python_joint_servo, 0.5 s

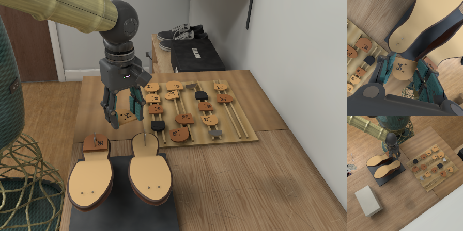R joints 158 36 28 125 -49 -60 102, 569 -212 174, 0 0 -100, -81 -59 -1, 53. Torso joints 443. Base. Camera 694 -889 655, -1 82 -58, 100 3 3
arm.servo_j([2.764, 0.629, 0.488, 2.181, -0.851, -1.055, 1.781])
arm.gripper.move(0.053)
torso.move(0.443)
base.move(0.000, 0.000, 0.000)

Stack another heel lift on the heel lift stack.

arm.servo_j([2.940, 0.639, 0.306, 2.301, -0.823, -1.006, 2.139])
arm.gripper.move(0.043)
